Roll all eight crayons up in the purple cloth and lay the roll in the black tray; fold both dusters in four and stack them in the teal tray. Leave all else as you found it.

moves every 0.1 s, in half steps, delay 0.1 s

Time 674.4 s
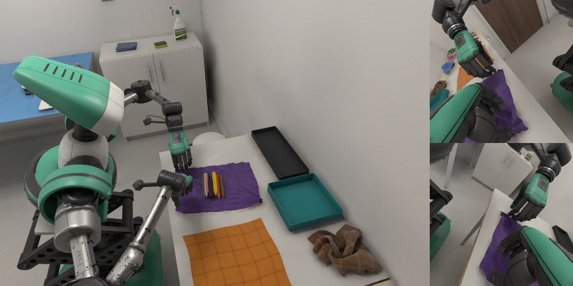C539 R458685406500600500498500600032t515523624i521570625m504570625r488571621l472573609e429647306 L454685451501600500480500598032t515476625i521430626m504429625r488429622l472427609e406651544

R500500500
R498502500 L500500500
R499510498 L500510502
R499522496 L499522506
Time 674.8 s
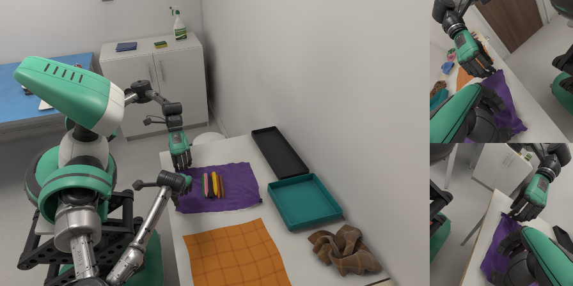C539 R457685407500600500498500600032t515523624i521570625m504570625r488571621l472573609e429647306 L453685451500600500480500598032t515476625i521430626m504429625r488429622l472427609e406651544

R499528494 L498528508
R499526494 L497528505
R499522496 L497522503
R500516500 L500514502
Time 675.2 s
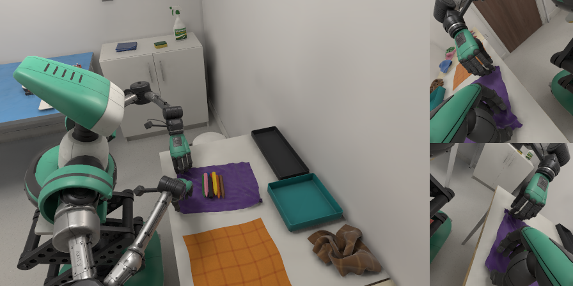C539 R457691405500600500498500600032t515523624i521570625m504570625r488571621l472573609e427648305 L453691452500600500480500598032t515476625i521430626m504429625r488429622l472427609e404654545

R500514500 L500512500
R498514500 L500514500
R500512500 L498514500
R500512500 L498512500
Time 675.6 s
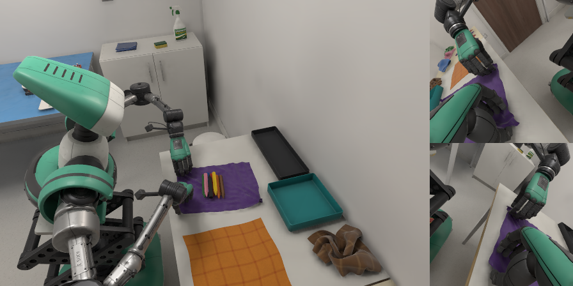C539 R457695405500600500498500600032t515523624i521570625m504570625r488571621l472573609e427648305 L453694453500600500480500598032t515476625i521430626m504429625r488429622l472427609e403655545

hold
L500502500
hold
hold
R500502500t501501500i500499500r500496500l500496500 Lt500498500i500502500m500502500r500503500l501502500
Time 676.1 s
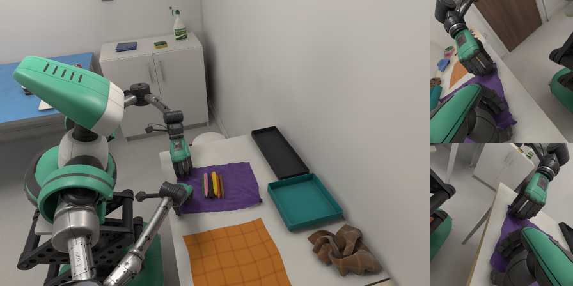C539 R457696405500600500498500600032t515523624i521570625m504570625r488571621l472573609e427648305 L453696452500600500480500598031t515476625i521430626m504429625r488429622l472427609e403656545

R500502502t501511498i500494499m500498500r500494500l500494500 L500502498t500496500i500504500m500503500l501503500
R499502504t502522494i500489497m500495499 L501502496t501493498i500504499m500502499r500507500l500507500
R499502504t503527491i500486496m500493498 L501502496t502482495i500509497m500504498r500506500l500507500
Rt502520493i499489497m500493498r500498500l500498500 L500502498t503474491i499514496m500507498r500505500
R500500502i499492498m500495499r500497500l500497500 L500500498t502476491i499514496m500507498
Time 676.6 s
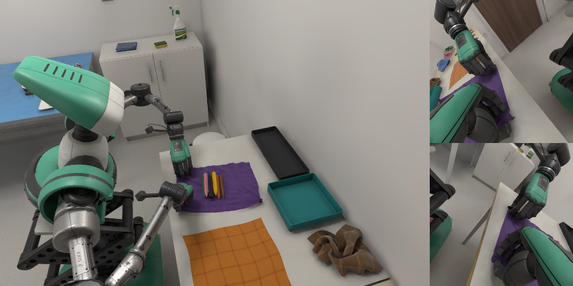C539 R457696406500600500498500600012t516538621i521563624m504567624r488565621l472567609e427649305 L453696452500600500480500598023t515471624i521433625m504432625r488434622l472432609e404656545

R499498504i499493498m500496499r500496500l500496500 L501498496t501486494r500502500l500502500
R499498504t501505498i500492498m500496500r500496500l500496500 L501498496t501489495i500509497m500503499r500503500l500503500
R501498504t501506498i500491498m500496500r500496500l500496500 L501500496t502489495i500510497m500503500r500503500
Rt501507498i500491497 L499500496m500503500l500502500
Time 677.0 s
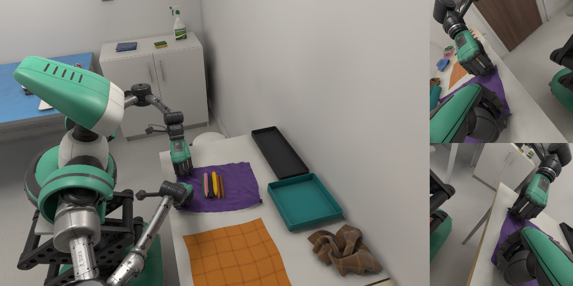C539 R457696407500600500498500600000t516550617i520558623m504560622r488561621l472563609e428649306 L453696451500600500480500598000t516454619i520441624m504439623r488439622l472437609e404656544

R500500502t501508498i500490497m500497500r500497500l500497500 Lt501488495i500512497m500503500r500502500l500502500
R499500504t502508497i500489497m500497500r500497500l500497500 L500498498t501487494r500502500l500502500
Rt502509496i499488496r500497500l500497500 L501500496i499512496m500503499r500502500l500502500
R500500502t502510495i499487495m500497499r500497500l500497500 Lt502486494i499513495m500503499r500503500l500502500
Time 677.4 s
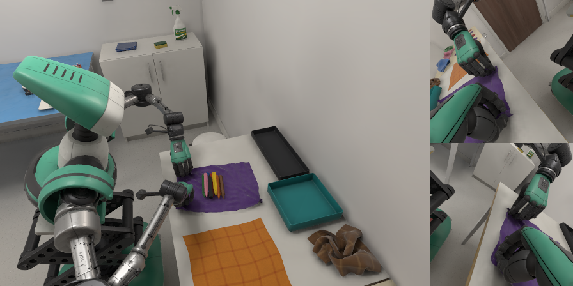C539 R457696407500600500498500600000t516551618i521557624m504556623r488557621l472559609e429650306 L453696451500600500480500598000t516454620i521441625m504442623r488442622l472440609e405656544

Rm500497499 Lt502486494l500502500
Rr500498500 L500500500i499514495
Rt502511495l500499500 Lt502485493m500503499l500501500
Ri498487495m500498499
Lr500501500l500501500
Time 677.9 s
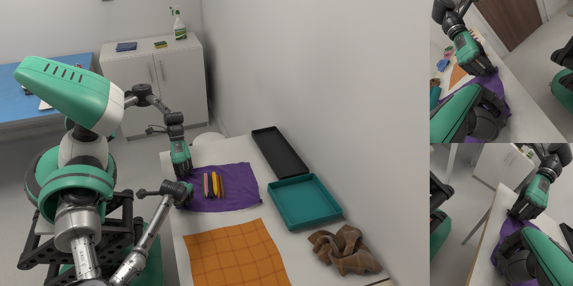C539 R457696408500600500498500600000t516551618i522556624m504554623r488554621l472556609e429650306 L453696450500600500480500598000t516453620i521440625m504443623r488444622l472442609e405656544

Rm501497499r500499500l501499500 Li500515494
Rt503511495i499486495 Lm501503499
Lt502485493
Rt503512494m500497499l500499500 L500500500
R502494499i500485494r500499500 L502494500l500501500
R505488497 L503488503i499516495
R505484497m500496499l500499500 L503484503
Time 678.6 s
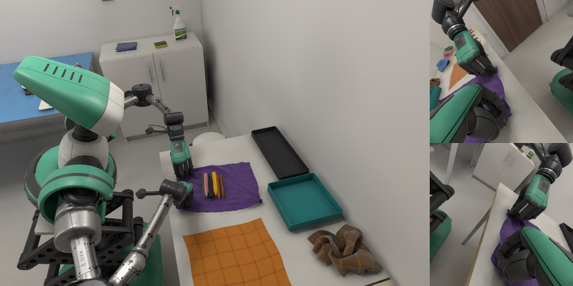C539 R457696408500600500498500600000t515551619i520557625m504554623r488553621l473554609e429650306 L453696450500600500480500598000t516453620i522440625m505444623r488445622l472443609e405656544

R505482497t503513494 L503482503t502484493i498516494m500504499r500501500
R505482497 L503482503t502483492i498516494l500501500
R505484497t500491505i500496500m500499502r500496500l500495500 L503484503m500504499r500502500
R502490499t500492505m500498502 Li499517494
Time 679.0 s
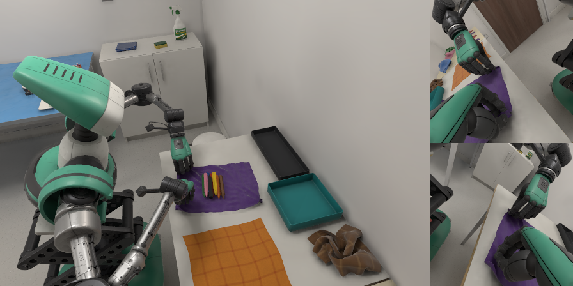C539 R458692407500600500498500600000t515551619i521556625m504553624r488552621l473553609e429649306 L454692451500600500480500598000t516453621i521441626m504444623r488446622l472444609e406655544

Ri499494500m500497501r499500500l500501500 Li499517493m500505498
Rt500503499i499493498m500498499r500502500l500503500 L500500500l500501500
Rt500503499i499495498 Lt502482491i499517493
Rm500499499
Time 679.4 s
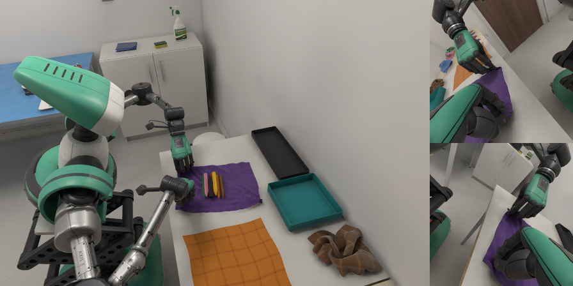C539 R459691407500600500498500600000t515544624i521553626m504551625r487550621l473552609e429649306 L455691451500600500480500598000t516453621i522441626m504445624r488447622l472445609e406654544

hold
hold
R497500497502500500500t501498500i500500499m500502500r499504500l500504500
R495502495t500490501i500507500m500509501r499509500l500508500
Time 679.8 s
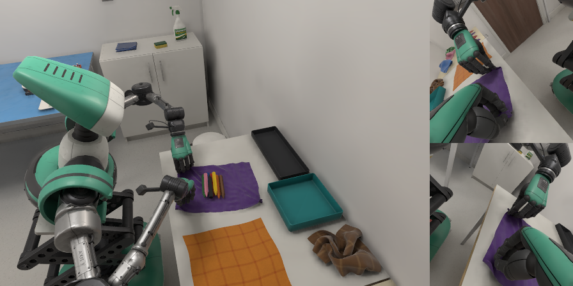C539 R459691407500600500498500600000t515544624i521554626m504551625r488551621l472553609e429649306 L455691451500600500480500598000t516453621i522441626m504445624r488447622l472446609e406654544

R493502494504500501500t500485501i500511500m500510501r500514500l500511500
R493502494i500510500m500512500r500510500l500507500
R494502492504500499500r500506500l500508500
R496502493t500497500
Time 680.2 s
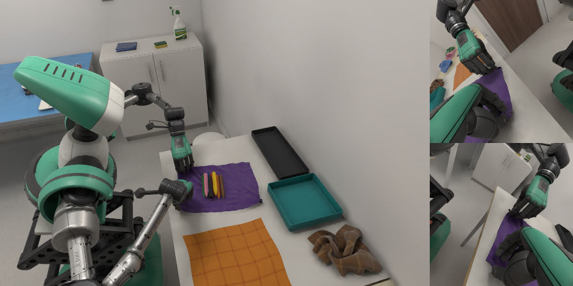C539 R458691406500600502498498600016t515531625i521563625m504561626r487564621l472563609e426648305 L455691451500600500480500598000t516453621i522441626m504445624r488447622l472446609e406654544

R497506497m500501500r500501500
R498512500
R498514500
R500514500
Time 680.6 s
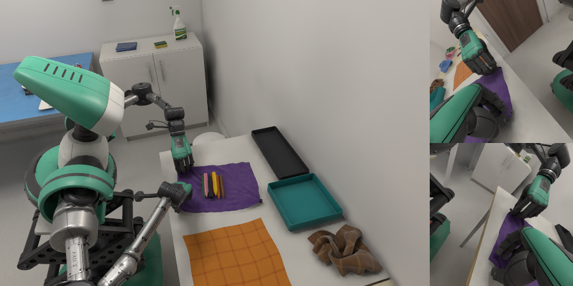C539 R457693405500600503498497600022t515529625i521565625m504565625r487566621l472568610e424647304 L455691451500600500480500598000t516453621i522441626m504445624r488447622l472446609e406654544

R500514500
R500512500
R500508500
hold
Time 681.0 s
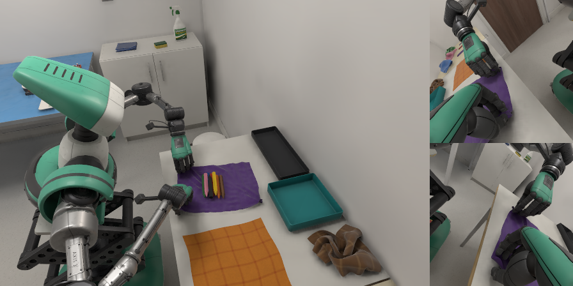C539 R457696405500600503498497600022t515529624i521565625m504565625r487566621l472568610e424647304 L455691451500600500480500598000t516453621i522441626m504445624r488447622l472446609e406654544

hold
Rt500502500i500498500m500498500r500498500l500497500
Rt500505499m500499500r500494500l500494500
R500504502t501512497i500495499m500497499
Rt502521493i499491497m500495498l500496500
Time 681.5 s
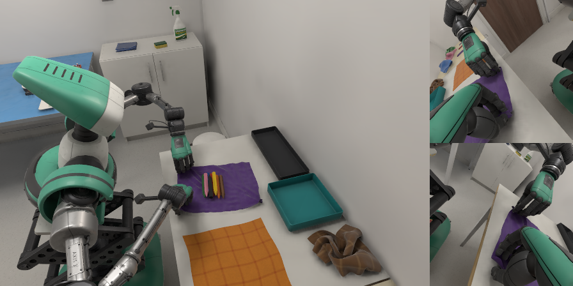C539 R457696405500600503498497600020t515529624i521564625m504564625r487565621l472567610e424647304 L455691451500600500480500598000t516453621i522441626m504445624r488447622l472446609e406654544

R499502504t503525490i499487495m500493497r500498500
Rt502518492l500498500
Rt502513494i500491497m500496499r500498500
Rt502512495i500490497l500498500
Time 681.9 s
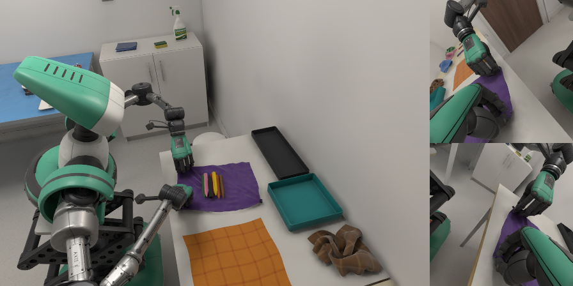C539 R457696405500600503498497600000t516545620i520558624m504559623r487559621l472562610e424648304 L455691451500600500480500598000t516453621i522441626m504445624r488447622l472446609e406654544

R500500502t502512495i500489497r500498500
Rt502512495i499488496m501497500r500498500l500498500
R500500502t502513495i499487496r500498500l500498500
Rt502513494m500496499r500498500l500498500
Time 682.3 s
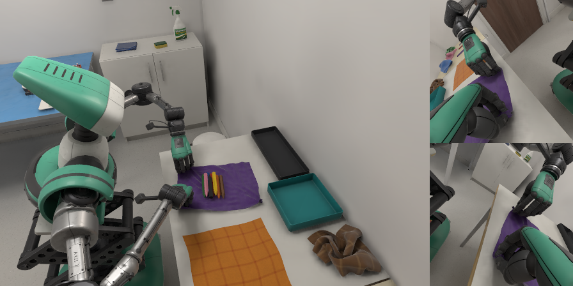C539 R457696406500600503498497600000t515548619i521559624m504557623r487557621l472559610e425648304 L455691451500600500480500598000t516453621i522441626m504445624r488447622l472446609e406654544

Rt503514494i499486495r500498500l500498500
Rm500495498r500498500l500498500
hold
Rt503515493i499485494l500499500
Rr500499500
Rl500499500
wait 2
R500494500
R504488501
